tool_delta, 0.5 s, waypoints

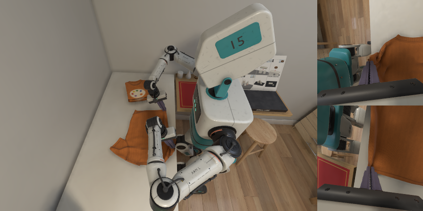R 54 852 681, 39 92 0, -92 39 0, 3. L 94 805 367, 41 91 0, -91 41 -6, 2. Base. Camera 1675, 1 77 64, 100 -1 0

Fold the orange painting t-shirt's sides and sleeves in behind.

R500498502499500500497 L500497516499500500498 B500500500
